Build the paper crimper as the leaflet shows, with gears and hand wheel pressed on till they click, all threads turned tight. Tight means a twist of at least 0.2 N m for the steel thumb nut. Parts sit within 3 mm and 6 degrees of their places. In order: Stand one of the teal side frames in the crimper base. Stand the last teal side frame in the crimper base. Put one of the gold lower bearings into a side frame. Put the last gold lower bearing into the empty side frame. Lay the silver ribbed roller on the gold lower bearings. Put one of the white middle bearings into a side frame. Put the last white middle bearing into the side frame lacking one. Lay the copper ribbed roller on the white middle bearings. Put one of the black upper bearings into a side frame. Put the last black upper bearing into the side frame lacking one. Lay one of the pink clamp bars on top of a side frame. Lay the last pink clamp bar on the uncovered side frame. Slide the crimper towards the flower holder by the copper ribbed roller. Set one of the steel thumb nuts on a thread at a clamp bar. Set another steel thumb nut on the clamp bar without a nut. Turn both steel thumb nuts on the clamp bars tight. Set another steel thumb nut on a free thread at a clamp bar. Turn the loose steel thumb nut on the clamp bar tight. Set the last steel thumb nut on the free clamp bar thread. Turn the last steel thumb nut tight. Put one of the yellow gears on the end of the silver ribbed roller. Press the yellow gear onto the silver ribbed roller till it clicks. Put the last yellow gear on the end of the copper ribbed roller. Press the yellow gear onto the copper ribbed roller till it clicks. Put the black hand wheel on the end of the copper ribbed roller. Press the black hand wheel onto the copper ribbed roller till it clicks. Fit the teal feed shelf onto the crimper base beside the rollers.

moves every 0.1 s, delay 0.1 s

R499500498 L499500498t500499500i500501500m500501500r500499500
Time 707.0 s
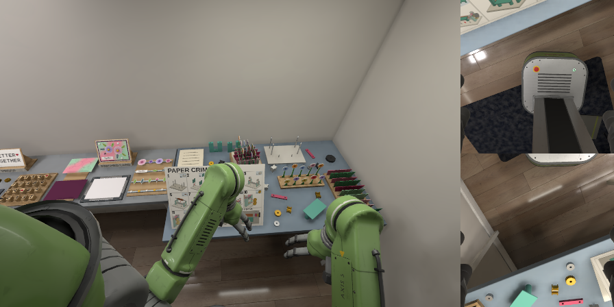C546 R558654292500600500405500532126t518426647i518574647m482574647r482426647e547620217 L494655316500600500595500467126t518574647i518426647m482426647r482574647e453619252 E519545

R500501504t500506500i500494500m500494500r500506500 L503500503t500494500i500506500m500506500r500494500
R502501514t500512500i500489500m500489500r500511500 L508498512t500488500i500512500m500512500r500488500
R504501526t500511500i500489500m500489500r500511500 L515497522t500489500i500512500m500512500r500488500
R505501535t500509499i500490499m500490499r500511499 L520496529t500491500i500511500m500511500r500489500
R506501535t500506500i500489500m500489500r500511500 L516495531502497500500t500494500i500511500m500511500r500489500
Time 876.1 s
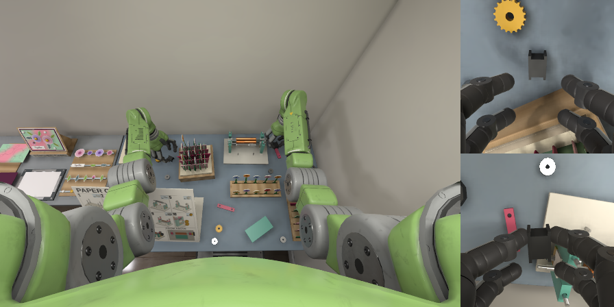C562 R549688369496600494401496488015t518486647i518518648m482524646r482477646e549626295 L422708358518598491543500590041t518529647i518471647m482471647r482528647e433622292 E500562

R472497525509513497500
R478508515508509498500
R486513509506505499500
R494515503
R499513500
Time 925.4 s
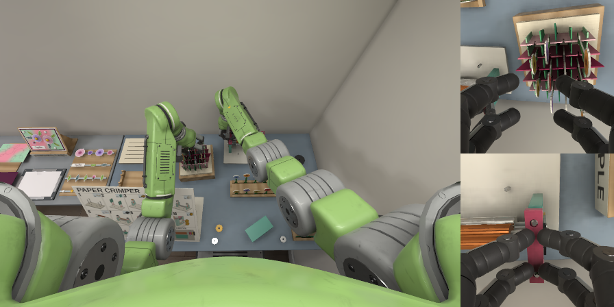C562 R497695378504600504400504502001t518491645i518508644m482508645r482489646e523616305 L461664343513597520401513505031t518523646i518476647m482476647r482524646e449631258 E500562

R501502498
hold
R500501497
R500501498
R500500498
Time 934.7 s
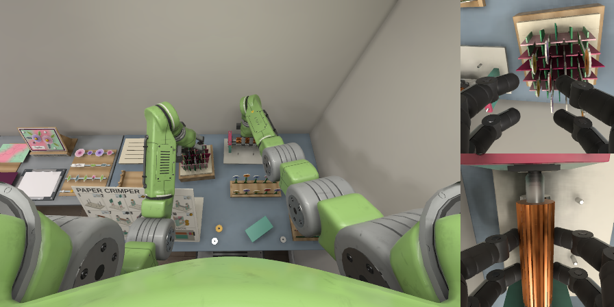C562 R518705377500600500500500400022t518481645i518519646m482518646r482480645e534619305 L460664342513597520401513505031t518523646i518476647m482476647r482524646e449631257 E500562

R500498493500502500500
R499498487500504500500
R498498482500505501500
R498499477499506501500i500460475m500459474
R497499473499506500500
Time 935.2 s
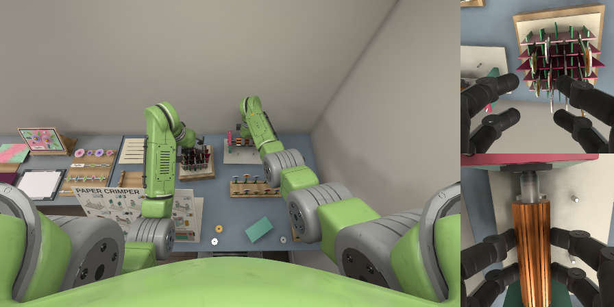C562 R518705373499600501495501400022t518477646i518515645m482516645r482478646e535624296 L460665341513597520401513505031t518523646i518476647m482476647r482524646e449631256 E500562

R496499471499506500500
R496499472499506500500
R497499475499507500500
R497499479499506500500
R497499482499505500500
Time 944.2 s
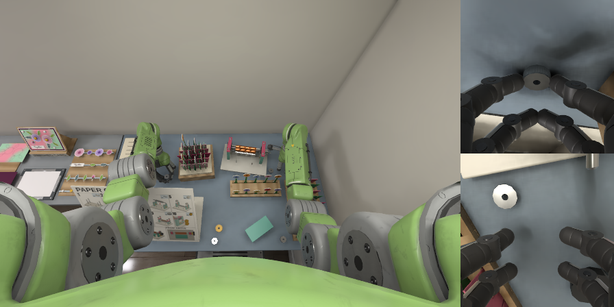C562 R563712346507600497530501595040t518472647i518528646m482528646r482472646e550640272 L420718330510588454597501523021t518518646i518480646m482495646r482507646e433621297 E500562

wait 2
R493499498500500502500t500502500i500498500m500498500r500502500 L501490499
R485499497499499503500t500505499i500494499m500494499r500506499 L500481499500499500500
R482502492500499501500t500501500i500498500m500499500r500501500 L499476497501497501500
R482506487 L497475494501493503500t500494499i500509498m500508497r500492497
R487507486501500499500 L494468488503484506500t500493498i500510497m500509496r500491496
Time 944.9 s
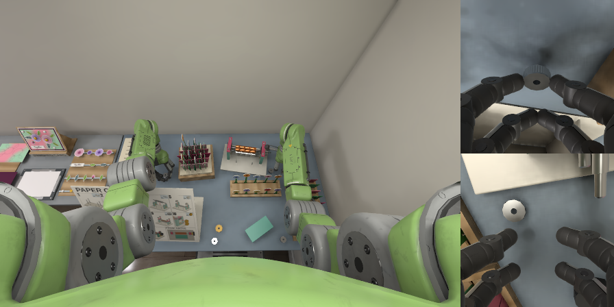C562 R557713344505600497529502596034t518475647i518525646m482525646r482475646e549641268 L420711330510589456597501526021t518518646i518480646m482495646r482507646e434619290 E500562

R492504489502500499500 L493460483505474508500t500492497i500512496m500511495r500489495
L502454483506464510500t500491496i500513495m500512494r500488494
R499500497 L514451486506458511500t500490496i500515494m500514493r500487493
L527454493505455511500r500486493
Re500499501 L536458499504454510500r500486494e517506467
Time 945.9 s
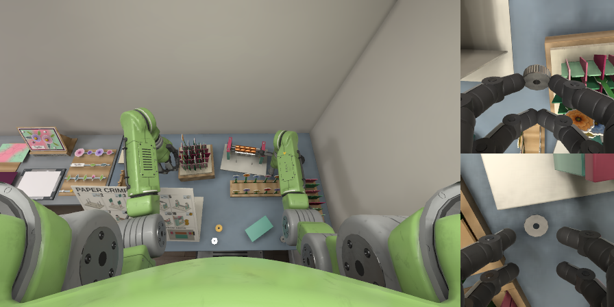C562 R553714341506600498529500596036t518474647i518525646m482526646r482474646e548642266 L443672329513599494495506600020t518517646i518481646m482495646r482506646e447623257 E500562

L554480522508454503500
L553484524509454501500
L552488526511454500500
L549492528512454499500
L546496529513455497500
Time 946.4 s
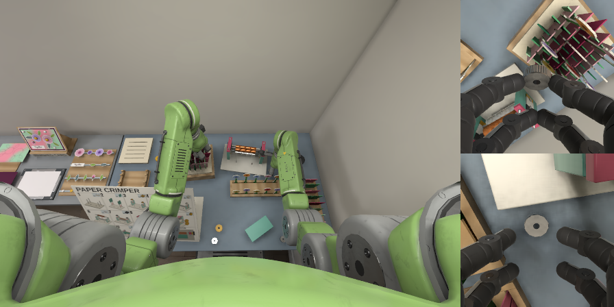C562 R553714341506600498529500596036t518474647i518525646m482526646r482474646e548642266 L470663341502599517422491562020t518517646i518481646m482495646r482506646e453630261 E500562

L543503529514456495500
L539511529516457494500
L530521527516462494500
L522530523514468493500
L512534515510478494500
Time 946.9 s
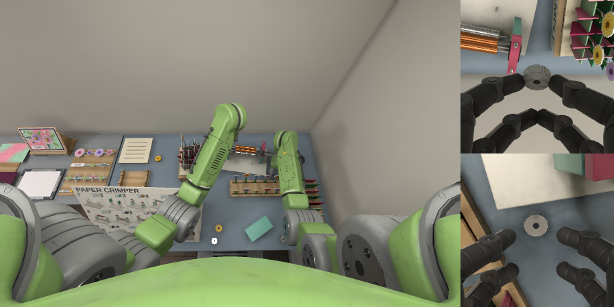C562 R553714341506600498529500596036t518474647i518525646m482526646r482474646e548642265 L491666357486592537401491486020t518517646i518481646m482495646r482506646e463634271 E500562

L505531508507488496500
L501524502504494498500
L499516500502497498500
L498508499t500492497i500513495m500512494r500489494
Lt500495499i500508498m500507497r500493497
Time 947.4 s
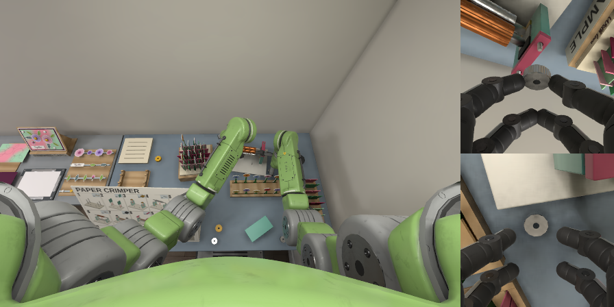C562 R553714341506600498529500596036t518474647i518525646m482526646r482474646e548642265 L495680362482588544407500462020t518517646i518481646m482495646r482506646e465637271 E500562

Lt500496499i500507498m500506498r500495498
hold
hold
Li500507498
hold
L499499499
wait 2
R500501499m500492502r500508502 L499501499
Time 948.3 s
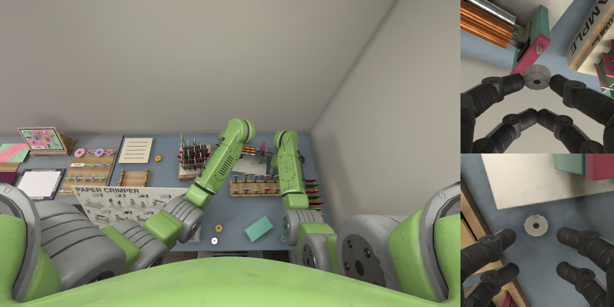C562 R553714341506600498529500596036t518474647i518525646m482526646r482474646e548642266 L495681362483588544407500463021t518518647i518481647m482495647r482507646e465637270 E500562

hold
Rm500491501r500509501
Rm500488499r500512499
Rm500489498r500511498
hold
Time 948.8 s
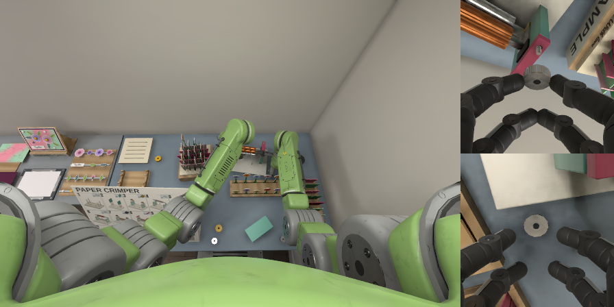C562 R553715341506600498529500596036t518474647i518525646m482514648r482486648e548642265 L495682362483588544407500463021t518518647i518481647m482495647r482507646e464637270 E500562

hold
Rm500498500r500502500
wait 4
R499498500
hold
hold
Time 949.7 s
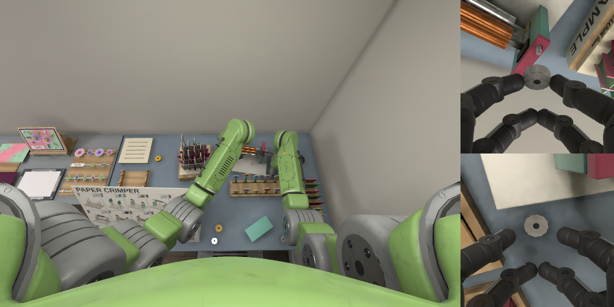C562 R553715341506600498529500596036t518474647i518525646m482508647r482492647e548642266 L495682362483588544407500463021t518518647i518481647m482495647r482507646e464637270 E500562

R499499499
hold
R499500499
R499506498
R498511498500500499500
R499512499
R499510499
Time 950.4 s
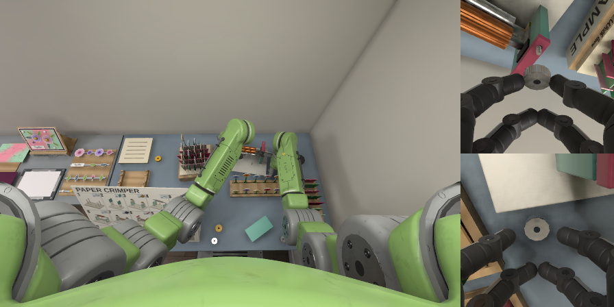C562 R553718341507600498529500596036t518474647i518525646m482508647r482492647e547642266 L495682362483588544407500463021t518518647i518481647m482495647r482507646e464637270 E500562

R499506499
hold
hold
R500499499t500503500i500498500m500497500r500503500
Rt500506500i500495500m500496500r500504500
hold
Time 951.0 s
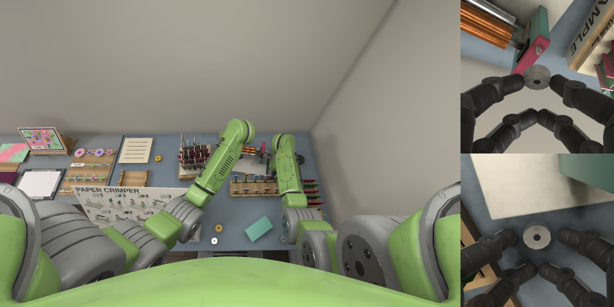C562 R553720341507600498529500596035t518474647i518525646m482508647r482492647e547642267 L495682362483588544407500463021t518518647i518481647m482495647r482507646e464637270 E500562

Rt500506499i500495500
Rt500506500i500495500
Rt500505500
Rt500502500i500495500
Rt500503499i500495499m500492497r500508497
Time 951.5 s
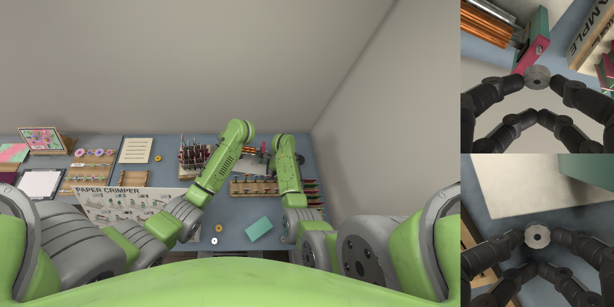C562 R553720341507600498529500596020t518482647i518519647m482507648r482493648e547642266 L495682362483588544407500463021t518518647i518481647m482495647r482507646e465637270 E500562

Rt500506497i500489496m500487494r500513494
Rt500510496i500485494m500482491r500518491
hold
Rt500510496
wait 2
R499490499 L498503500500501500500
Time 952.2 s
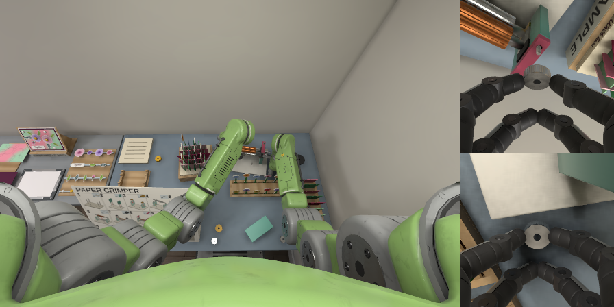C562 R553720341507600498529500596018t518483646i518517646m482505647r482495647e547642266 L495682362483588544407500463021t518518647i518481647m482495647r482507646e464637270 E500562

R500480499 L496506501500502499500
R501471501499496500500 L497505500
R504465505499489501500
R508460514498476502500
R512460522496464503500
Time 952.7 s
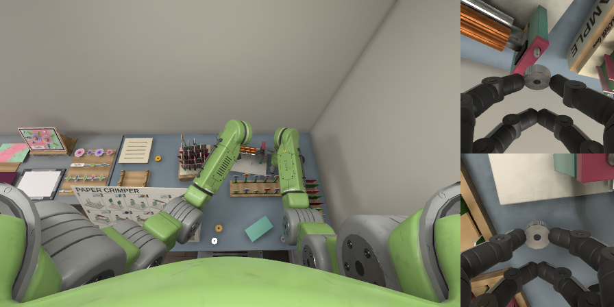C562 R554707343506600498518501598018t518483646i518517646m482505647r482495647e548640268 L494684363484588544407501464021t518518647i518481647m482495647r482507646e464638270 E500562

R510464526496457503500
R505470525497455503500
R498476522498453504500
R494480519498453504500
R490484515499454503500
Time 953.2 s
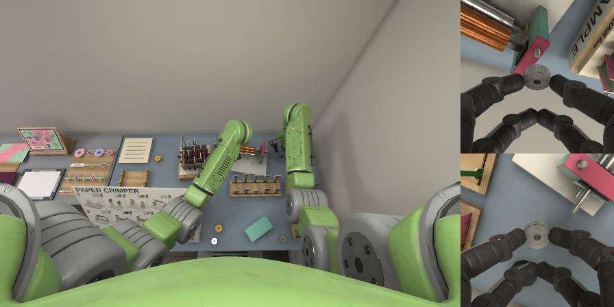C562 R557692354502600496449504586018t518483646i518517646m482505647r482495647e549634279 L494684363484589544407501464021t518518647i518481647m482495647r482507646e464638269 E500562

R486486514500454504500
R483488513501453504500
R481490512502453504500 L499499499
R479493510503454503500
R478494509503454503500
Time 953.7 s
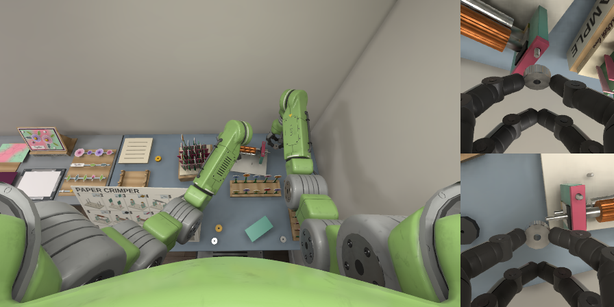C562 R550685362499600497402499518018t518483646i518517646m482505647r482495647e548628287 L494684363484588544407501464021t518518647i518481647m482495647r482507646e464638270 E500562

R477496509504454503500
R477497509505454502500
R480499507505458501500
R483499507505463501500
R488500506504470501500
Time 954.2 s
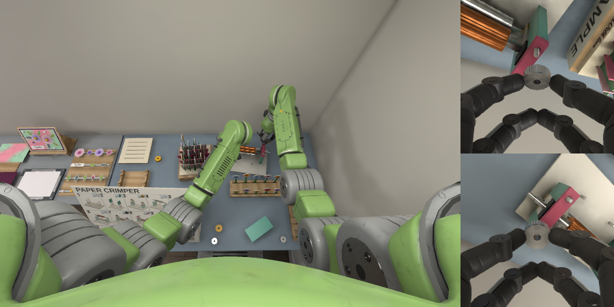C562 R538684368495600502424498435018t518483646i518517646m482505647r482495647e545626290 L494683363484588544407501464021t518518647i518481647m482495647r482507646e464638269 E500562

R492500504503476501500
R496502502502484500500
R498503500502491500500
R499502499
hold
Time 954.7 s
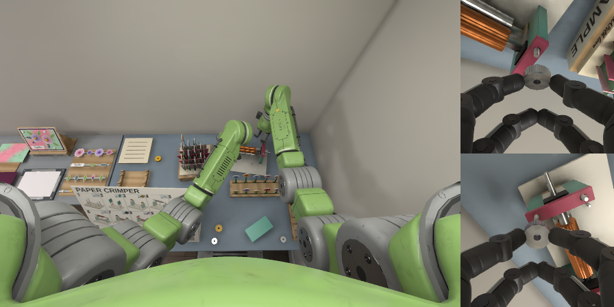C562 R534685370493600504449500414018t518483646i518517646m482505647r482495647e544625290 L494683363484588544407501464021t518518647i518481647m482495647r482507646e464638269 E500562

R500499499500500500500
hold
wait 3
L500498499
hold
L500498499
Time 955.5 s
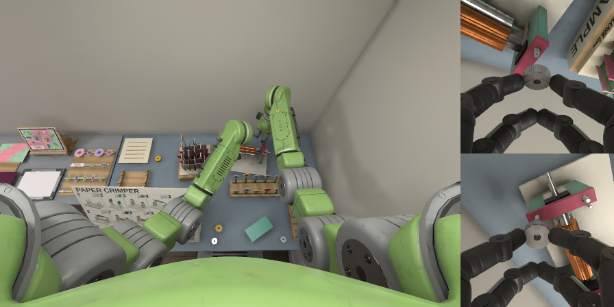C562 R535685370493600504449500414018t518483646i518517646m482505647r482495647e544625290 L494683363484589544407501464021t518518647i518481647m482495647r482507646e464638270 E500562

hold
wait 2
R499506498 L499506499500501501500
R500512498 L500512500500502501500
R500513498500501500500 L500515500
R500511499 L500513500500501500500
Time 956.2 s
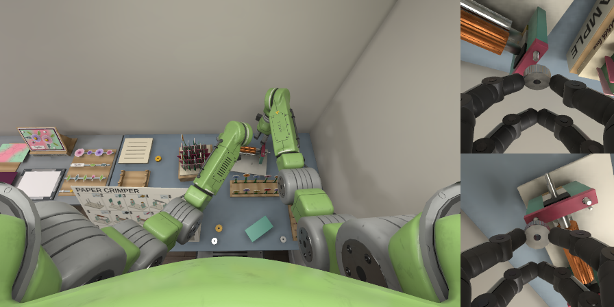C562 R535689370493600504449500414018t518483646i518517646m482505647r482495647e544626290 L494686363484588544406500466021t518518647i518481647m482495647r482507646e464638270 E500562

R500509499 L499510499
R500506499 L500507499
R500505498 L500506498
R499505499 L499505498
R499503499 L499503499
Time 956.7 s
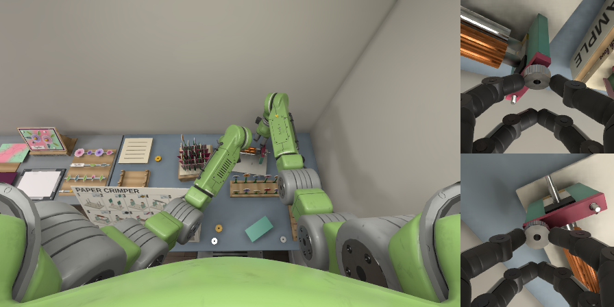C562 R535693370493600504449500414018t518483646i518517646m482505647r482495647e544627290 L494692363484588544406500466021t518518647i518481647m482495647r482507646e464639269 E500562

hold
Lt500495498m500507496r500493497
Lt500493498i500509497m500509496r500492496
L499500499t500492497i500512496m500511495r500489495
L499496499t500491497i500513495m500512494r500488494
L499492499t500490496i500514495m500514493r500487494
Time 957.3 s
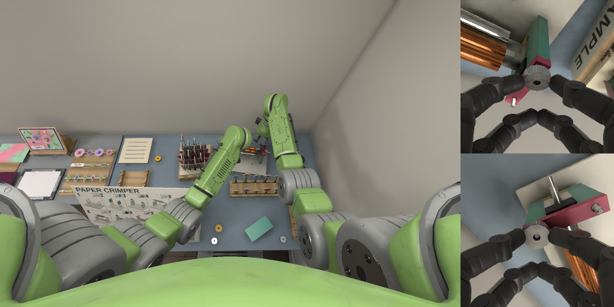C562 R535694370493600504449500414018t518483646i518517646m482505647r482495647e544627290 L494692363484589544406500466020t518517646i518481646m482495646r482506646e463639269 E500562

Lt500494498i500510497m500509496r500491497
Li500506499m500508497r500492497
L499499498t500499500i500506498m500510496r500491496
Lt500498499i500507498m500511495r500489495
Rt500508497i500490496m500487494r500513494 Lt500497499i500508497m500513494r500488495
Rt500503499i500496499m500495498r500505498 L499498499t500496498i500510496m500514493r500486493
Rt500499500i500501500m500501500r500499500 Lt500495498i500511495m500515492r500485493
Rt500499500i500501500m500501500r500499500 L499497499
R499498499t500498500i500502500m500502500r500498500
R499494499t500498500i500502500m500502500r500498500 L499496499
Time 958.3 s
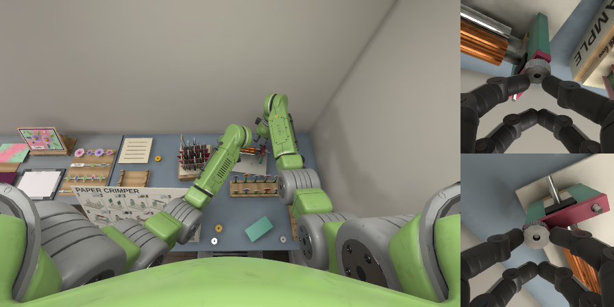C562 R534694370493600504449500414021t518481646i518519646m482507648r482493648e544627290 L494690363484588544406500466009t518511645i518485646m482495646r482506646e463639269 E500562

R499490499t500494500i500506500m500507499r500493499
R500491499t500492500i500508500m500515499r500486499
Rt500494500i500506500m500515499r500485499 Lt500498500i500504499m500516493r500484493
R500499499t500499500i500502500m500511500r500489500 Lt500505504i500493505m500501501r500499501
Rt500503500i500498500 Lt500502503i500495504m500501500r500498500
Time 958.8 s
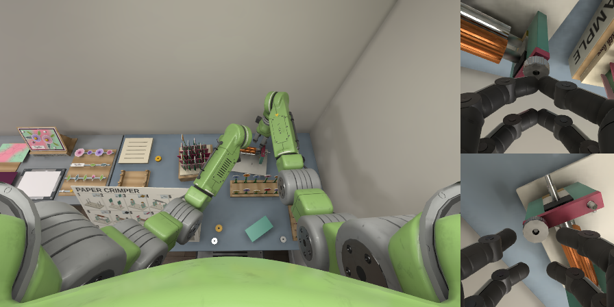C562 R535691370493600504449500414036t518473647i518526646m482519647r482481647e544627290 L494689363484588544406500466000t518507643i518494642m482495646r482506646e464639270 E500562

Lt500500503i500498504
Rt500501500i500500501m500499500r500501500 Lt500500501i500500501m500496499r500502499
R499499499500500499500t500505500i500495500m500493500r500507500 L499500500494500498500t500503500i500498500m500493499r500506499
R499499498499500498500t500510500i500490500m500489500r500511500 L499501501486500495500i500497500
R499499499498500497500t500503499i500496499m500497499r500503499 L499502503481500493500
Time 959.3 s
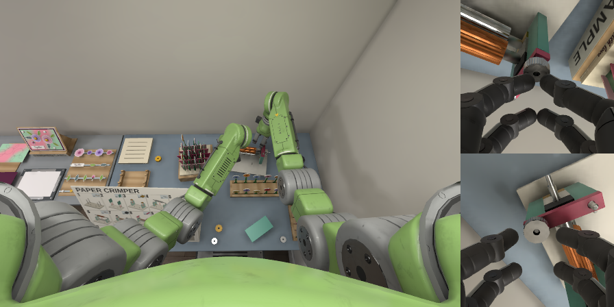C562 R535691370494600504449501414029t518478647i518523647m482521647r482480647e544627290 L494689363486591539406500466006t518511647i518489646m482490647r482510646e464637274 E500562

R500500500498500497500t500501500i500499500m500499500r500501500 L499502504479500493500
R500500500498500497500t500503500i500497500m500497500r500503500 L499502504479500493500
R499499499498500497500t500504500 L499502503479500492500
Rt500504500i500496500 L499501501485500494500
Rm500498499r500502499
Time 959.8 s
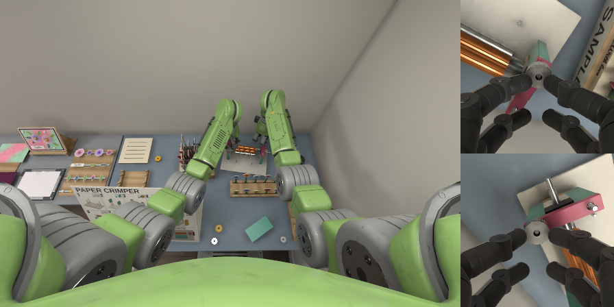C562 R535691370499600500449500414015t518485646i518516646m482514647r482486647e542625292 L494691364499600503406500466009t518513646i518487646m482487647r482513646e466627291 E500562

R500499498500500499500t500505498i500493497m500492497r500508497
Rt500501500i500498500m500499500r500501500
Rt500502499i500496499m500496499r500504499
Rt500498502i500503502m500503502r500496502
R499502499t500499501i500501501m500503501r500497501 L499502500
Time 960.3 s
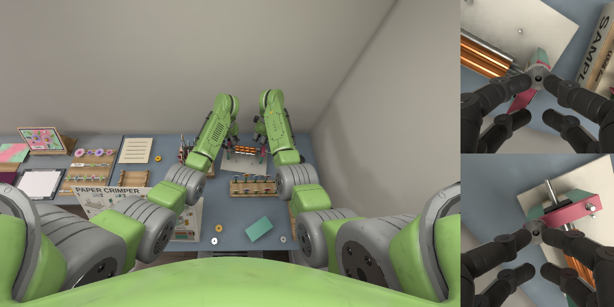C562 R535691370500600500449500414008t518488645i518512645m482510645r482490645e542625293 L494691364500600500406500466009t518513646i518487647m482487647r482513646e467627292 E500562

R499505499 L499504499
R500504500500509501500 L501504499500509500500
R502503501500522501500 L503503499500523500500
R504503503500537500500 L505503498500538500500
R506503503499549500500 L507503498500551500500
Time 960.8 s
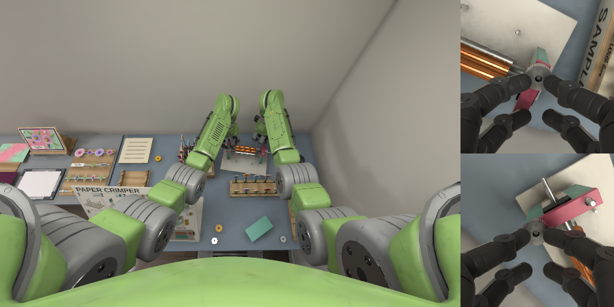C562 R535692371500600501432500427010t518487646i518513646m482513647r482487647e543625294 L495692365500600500401500487010t518512646i518486646m482487647r482513646e467626293 E500562

R507503502500556500500 L508503496500558501500t500501501i500501500
R508503501500558500500 L507503494500560501500
R509503498500558501500t501500501 L506503493500560500500
R509503497500558501500i500499501 L504503491500560500500
R508503495500558500500 L503503490500560500500t500502501
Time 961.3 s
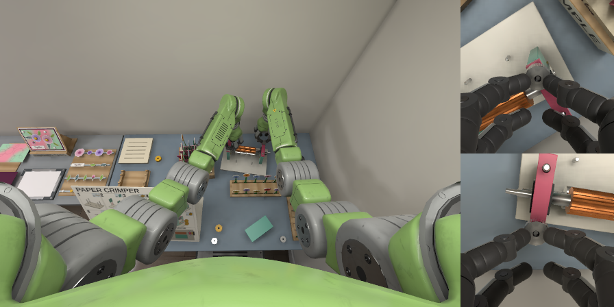C562 R539692373500600500402500518010t518488646i518514646m482513647r482487647e544626295 L499692363500600500439500579010t518512646i518486647m482487647r482513646e469625292 E500562

R507503493500558500500 L501504490500560500500i500502500
R506504491500558500500t501499500 L498504490500560500500
R505504490499558500500i500499500 L496504490500560500500t500503501
R503503491499551500500 L495504491500560500500i500503500
R501501492499540500500 L493504492500560500500
